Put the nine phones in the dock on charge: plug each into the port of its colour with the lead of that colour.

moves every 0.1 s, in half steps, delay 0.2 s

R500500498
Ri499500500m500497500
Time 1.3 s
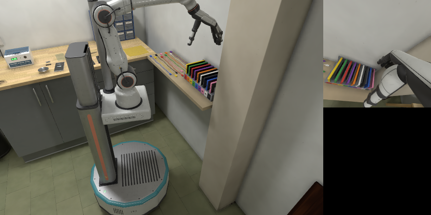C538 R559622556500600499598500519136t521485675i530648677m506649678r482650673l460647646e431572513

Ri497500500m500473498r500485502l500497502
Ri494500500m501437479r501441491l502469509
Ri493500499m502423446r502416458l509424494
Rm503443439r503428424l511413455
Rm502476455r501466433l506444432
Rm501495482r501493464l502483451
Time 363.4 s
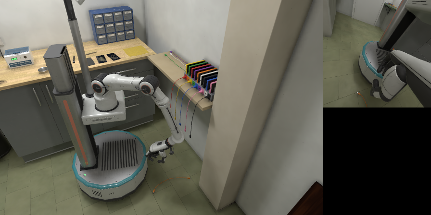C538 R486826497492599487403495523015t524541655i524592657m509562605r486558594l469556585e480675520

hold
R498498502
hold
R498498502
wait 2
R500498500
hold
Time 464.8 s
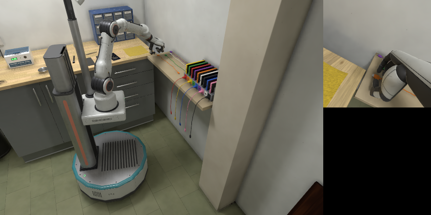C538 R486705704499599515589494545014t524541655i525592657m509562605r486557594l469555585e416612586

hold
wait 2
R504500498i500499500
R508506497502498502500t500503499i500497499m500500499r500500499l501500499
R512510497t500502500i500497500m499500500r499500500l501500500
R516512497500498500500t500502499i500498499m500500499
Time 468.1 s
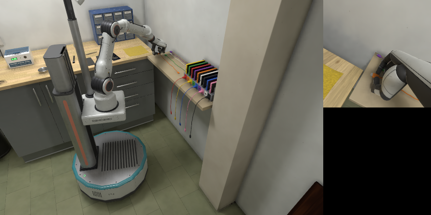C538 R490707703497599516588495547000t525550654i526582656m509562593r486558583l470558576e419613587

Rm500502498r500502498l500501498
hold
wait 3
R498508498
R498516498
R500518498
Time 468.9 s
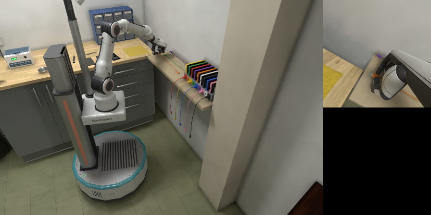C538 R490707703497599516588495547001t525550654i526582657m509564589r486560580l469559572e419613587

R500510498t501506497i501494497r500501500
R500504498t500502499i500498499
Rt500499500i500501500r500499500
Rt500499500r500499500
Rt500498500i500502500
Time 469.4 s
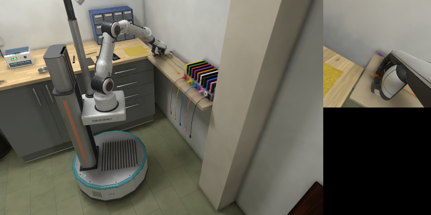C538 R490711703497599516588495547001t524550654i526582657m509564589r486561580l469559572e419613588

Rt500497500i500502500
Rt500495500i499505500m500499502r500500502l500499502
Rt500496500m500499508r500499503
Rt500499501m500499508r500498509l500499506
Rm500500509r500498506l502496506
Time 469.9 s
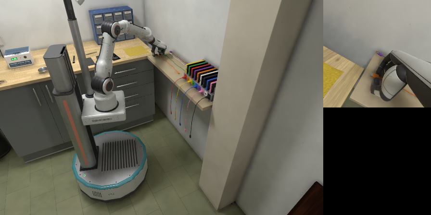C538 R490711703497599516588495547007t524546654i525586657m509563590r486560580l469559572e419613588

Rm500500508l501498508
Rm500500503r500500503
Rm499500503l500501504
R500492498m499500503r500500503l501500502
R500488498r499500503l501500502
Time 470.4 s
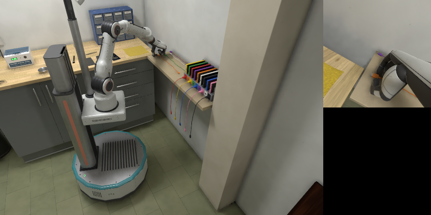C538 R490711703497599516588495547009t524545655i525589657m509562602r486557588l469556582e419613588

R500488498r499500503l501499501
R500492498m500500501r500500503
R500494498r500500502
hold
hold
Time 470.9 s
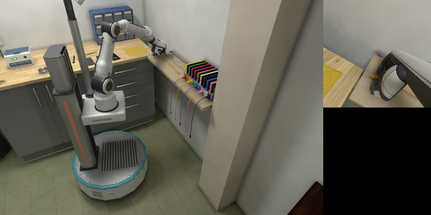C538 R490709703497599516588495547009t524545655i525589657m509562605r486557593l470555584e419613588

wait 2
Rt500503500i500496500
Rt500505500i501494500
hold
Rt500503500i501494499
Rt500502499i501494499
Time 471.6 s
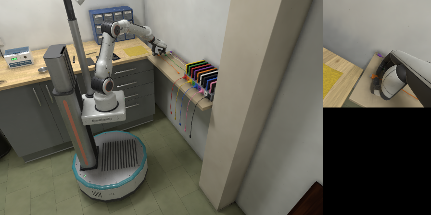C538 R490709703497599516588495547004t524549655i525586657m509561605r486557594l470555584e419613588

Rt500502500i500494500
Rt500499500i500499500
Rt500503498i500497497m500500499r500500499l500500499
Rt501507496i501494495m500500496r500500496l500500496
Rt501509495i501492495m500500495l501501496
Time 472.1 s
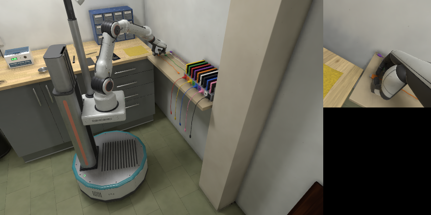C538 R490709703497599516588495547000t524550655i526581658m509561605r486557594l470555584e419613588

Rm500500495r500500496l501501496
R498500498t501510495i502491496m500500495r500500496l501501496
R498502498m500500496r500500496
R500504498m500500496r500501496l501501497
R500506498m500500496r500501496l500501497
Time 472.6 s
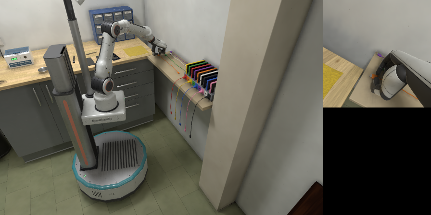C538 R490709703497599516588495547000t524550655i526581656m509562598r486557588l470556579e419613588

R500506498
R498504498m500500496r500501496l500501497
R498504498
Rm500501497r499501497l500501498
R500500498
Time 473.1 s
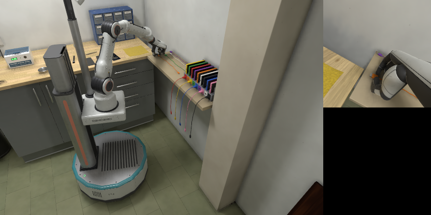C538 R490710703497599516588495547000t524550654i526581657m509562592r486558582l470558574e419613588

R500492498m500502498r499502499l500501499
R500482496
R498476498
R498480498t502509496r500502499
hold
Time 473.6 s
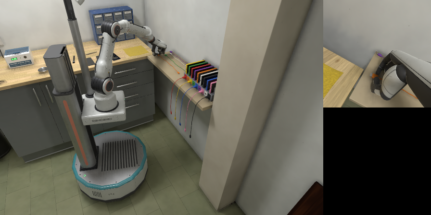C538 R490709703497599516588495547001t524550654i526581657m509564589r486560580l469559572e419613588

R500496498
hold
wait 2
R500496498
R500492496
R500482496
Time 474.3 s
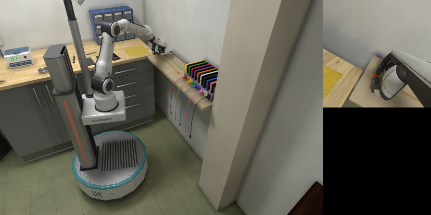C538 R490707703497599516588495547001t525550654i526581657m509564589r486561579l469559572e419613587

R500472494
R499458490500504500500
R501444486500506500500
R503430482500510500500
R504420476500512500500
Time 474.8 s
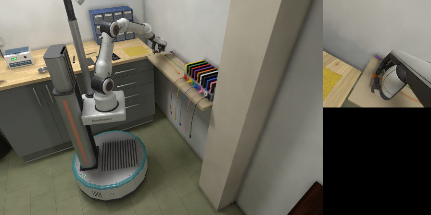C538 R490702702497599516589495546001t525550654i526581657m509564589r486561579l469559572e418612585

R506400471500514500500
R505388467498516500500
R507374463498518500500
R509364457498520500500
R508358453498522500500
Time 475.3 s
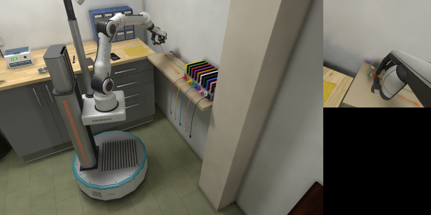C538 R492678696499599517594495535001t525550655i526581657m509564589r486561579l469559572e414609579

R508358449498524500500
R509366441498528500500
R509376433498530500500
R506392425498532500500
R505406415496534500500
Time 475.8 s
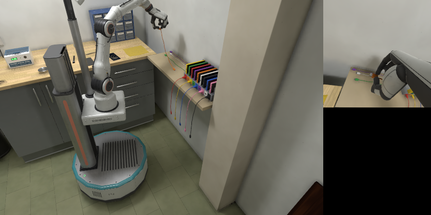C538 R495642683503599517599495513001t525550655i526581657m509564589r486561579l469559572e413608576

R506420403496538500500
R505436395496540500500
R503452385496544500500
R502466377496546500500
R504490373496546502500
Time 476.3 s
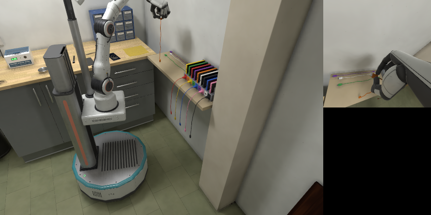C538 R498618660509598515598494480001t525550655i526581657m509564589r486561579l469559572e412607574

R507510369496548502500
R514530372496546502500
R516544380496542500500
R521560388496540500500
R525572394496536500500
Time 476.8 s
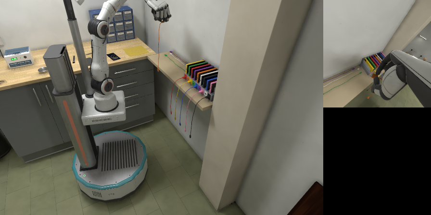C538 R500617627514598511581496442001t525550655i526581657m509564589r486561579l469559572e407604562

R532586403496532502500
R537600411498530502500
R540612423498524500500
R542620430498522500500
R543624440498520500500
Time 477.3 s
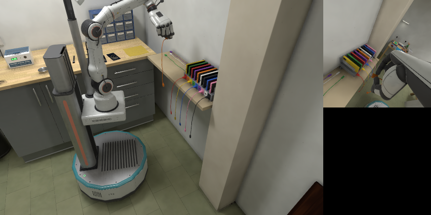C538 R508637600515599507559497419001t525550655i526581657m509564589r486561579l469559572e400603553

R546622450498516498500
R545618458498512498500
R543614464500512498500
R540606473500510498500
R537598481500508498500
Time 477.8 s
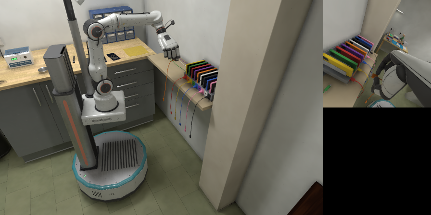C538 R520669586516599505546497411001t525550655i526581657m509564589r486561579l469559572e404604555

R533582489500506498500
R528572494
R524556498500502498500
R520546502
R514534505
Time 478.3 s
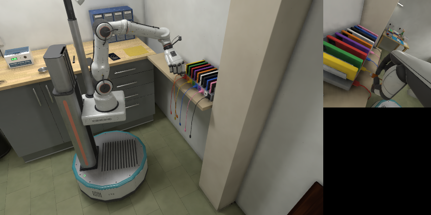C538 R530693582516599504540497408001t525550655i526581657m509564589r486561579l469559572e414605560

R510526505
R506516503500500500500
R504508500
R500502498
hold
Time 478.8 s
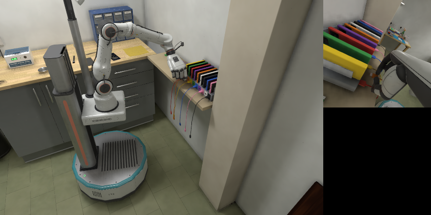C538 R534703583517599504540497408001t525550655i526581657m509564589r486561579l469559572e421607563

hold
hold
hold
hold
Rt501509497i501490495
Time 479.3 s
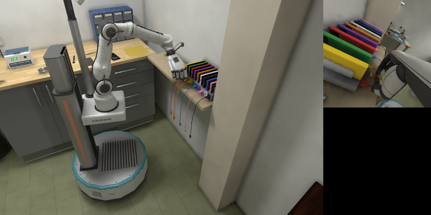C538 R534703583517599504540497408001t525550655i526581657m509564589r486561579l469559572e421607563

hold
hold
hold
hold
hold
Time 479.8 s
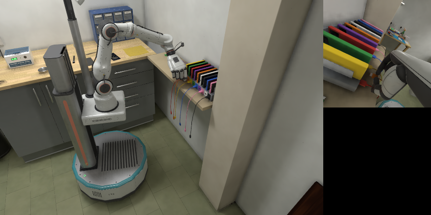C538 R534703583517599504540497408002t525549656i526580657m509564589r486561579l469559572e421607563

hold
hold
hold
hold
hold
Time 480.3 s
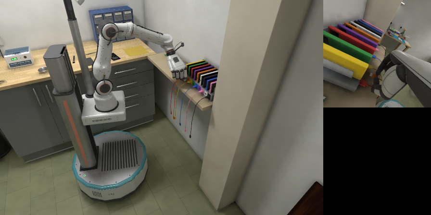C538 R534703583517599504540497408002t525549656i526580657m509564589r486561579l469559572e421607563

hold
hold
hold
Rt502510495
hold
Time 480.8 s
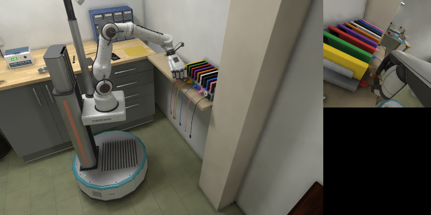C538 R534703583517599504540497408002t525549656i526580657m509564589r486561579l469559572e421607563

hold
hold
hold
hold
hold
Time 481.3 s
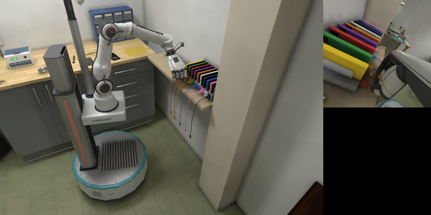C538 R534703583517599504540497408002t526549656i526580657m509564589r486561579l469559572e421607563

hold
hold
R506500502500496498500
R512504505500492498500
R517506507500490498500
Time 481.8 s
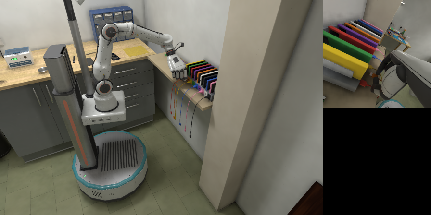C538 R534703583517599504540497408002t526549656i526580657m509564589r486561579l469559572e421607563

R519506509500488498500t500511495i502492496
R517504507500492498500
R512500505
R508498501
R504498502
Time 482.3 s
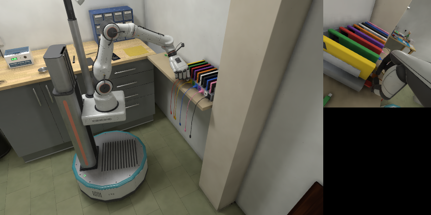C538 R539705586517598505547496412001t525549656i526580657m509564589r486561579l469559572e423607564

R502500500
hold
hold
R500498500
R500498500500498500500
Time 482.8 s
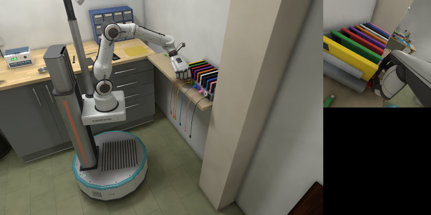C538 R540705586518598505547496412001t523550655i527580657m509564589r486561579l469559572e424608565

hold
hold
hold
R498498498
hold
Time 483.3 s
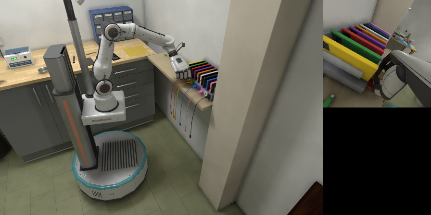C538 R540705586518598505548496412001t523550655i527580657m509564589r486561579l469559572e424608565

R496498498500502500500
R494500497
R496498496500506500500
R496498498500510500500t503510494
R498498500500512500500
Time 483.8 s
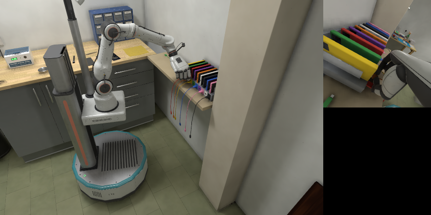C538 R540705586518598505547496412001t523550655i527580657m509564589r486561579l469559572e423608565

R498498498500512500500
R498498498500510500500
R498500498500508500500
hold
hold
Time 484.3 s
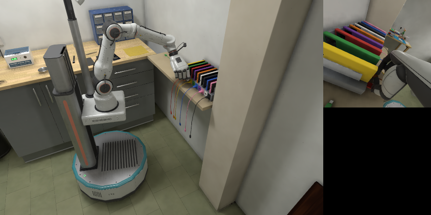C538 R540705586518598503538495408001t525550655i527580657m509564589r486561579l469559572e426609566

hold
hold
hold
R498498500
R500498500
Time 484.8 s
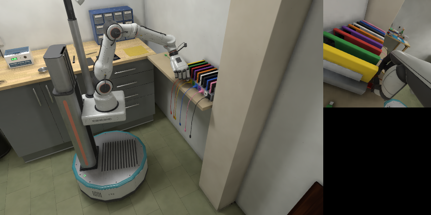C538 R540705586518598502536495407001t525550655i527580657m509564589r486561579l469559572e426609567

R502498502
R504498502
hold
R502498500
hold
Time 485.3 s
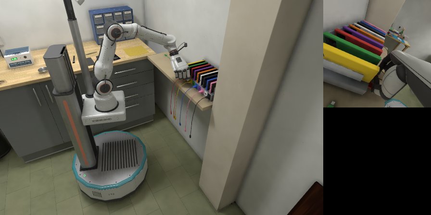C538 R540705586518598502536495407001t525550655i527581657m509564589r486561579l469559572e427609567

hold
R502498500
hold
hold
hold
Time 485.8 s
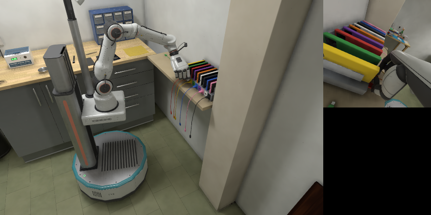C538 R540705586518598502536495407001t524550655i526581657m509564589r486561579l469559572e427609567

R502498498
hold
R504498496
hold
hold
hold
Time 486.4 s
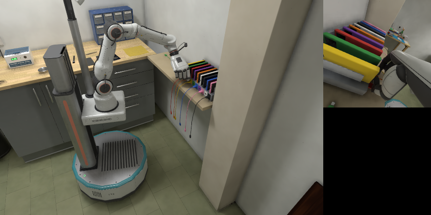C538 R541705586518598502536495407001t524550654i527581657m509564589r486561579l469559572e427609567

Rt503509496i501491494
hold
hold
hold
hold
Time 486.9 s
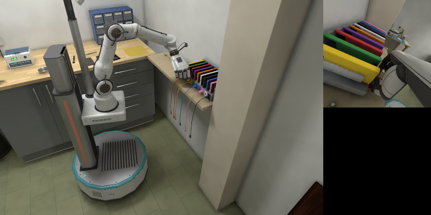C538 R541705586518598502536495407001t524549654i526581657m509564589r486561579l469559572e427609567

hold
hold
hold
hold
R498498496t503513495i502489494
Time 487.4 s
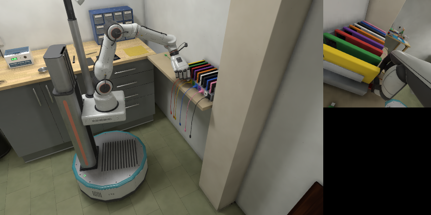C538 R541705586518598502537495407002t524549655i526581657m509564589r486561579l469559572e427609567

R496498496i502488494
R494498497t503514494
R494500497
hold
R496500498
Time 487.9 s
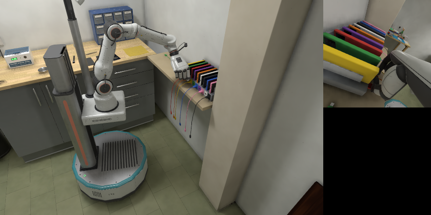C538 R540705586518598502537495407001t526549655i526580657m509564589r486561579l469559572e427609567

hold
R498500500
hold
hold
hold
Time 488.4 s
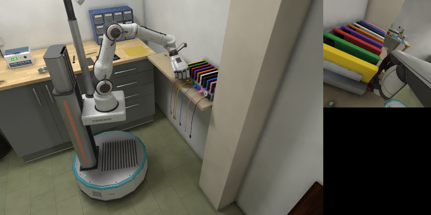C538 R540705586518598502536495407001t526550655i526580657m509564589r486561579l469559572e426609567

hold
hold
hold
R500500500
R502500500500496500500
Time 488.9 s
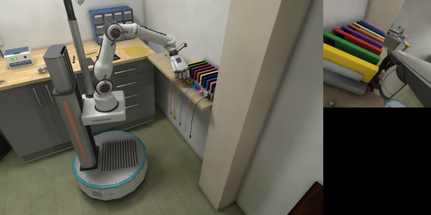C538 R540705586518598503537496407001t526550655i526581657m509564589r486561579l469559572e426609567

R502500500500494500500t500513493
R502498500500494500500
hold
R500500500500498500500
hold
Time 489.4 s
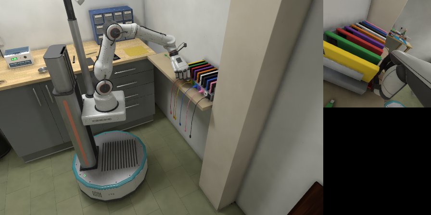C538 R540705586518598503540496408001t526550655i526581657m509564589r486561579l469559572e426609566

hold
hold
hold
R498498498
R496498498
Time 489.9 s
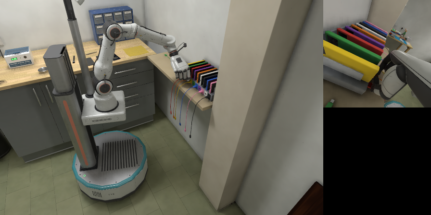C538 R540705586518598503540496409001t526550655i526581657m509564589r486561579l469559572e426609566

R494498498500498500500
R496498498500496500500
R498498500500496500500
R500496500
R502496502
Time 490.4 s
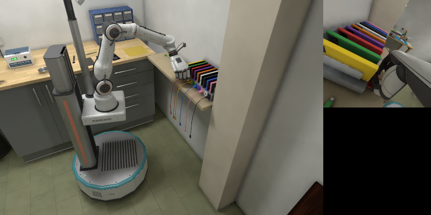C538 R540705586518598504542496409001t526550655i526581657m509564589r486561579l469559572e425608566

hold
R502500500
hold
Rt500513494i503487493
hold
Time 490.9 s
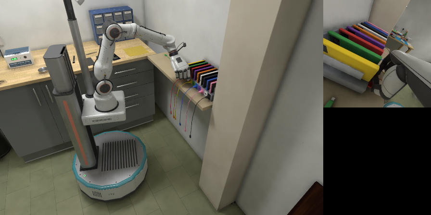C538 R540705586518598504543496410001t525550655i526581657m509564589r486561579l469559572e425608566

hold
R498498498
R494498497
R494498497500498500500
R496496498
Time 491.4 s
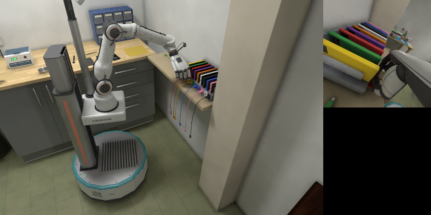C538 R540705586518598504543496410001t524550655i527581657m509564589r486561579l469559572e425608566

hold
R502496500
R504498502
hold
R500498500
